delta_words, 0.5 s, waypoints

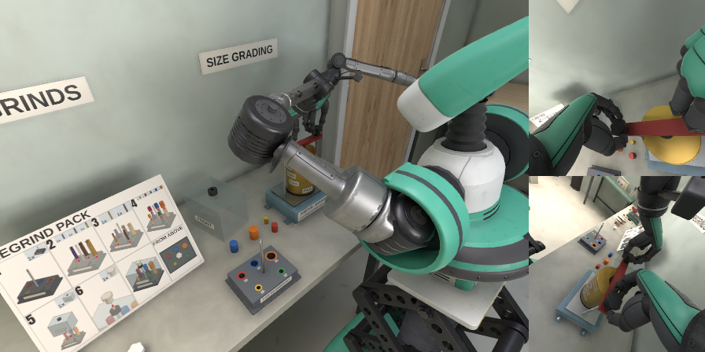R 158 432 915, 1 100 1, -76 1 -65, 29, tips 14 26 124, 24 72 126, 6 68 125, -10 40 66, -21 39 59. L 41 427 812, 0 100 0, 90 0 -43, 30, tips 16 -25 124, 24 -69 126, 6 -70 125, -10 -40 65, -21 -39 58. Base. Camera 712, -3 56 83, 100 5 0

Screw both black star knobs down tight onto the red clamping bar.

R right 2 near 1 cw 62 close 19t504519494i499488498m500491497r500500496l501501495 L near 3 tipnear 1 cw 63 close 16t500482494i499510497m500510496r500500494l501500496 B500500500
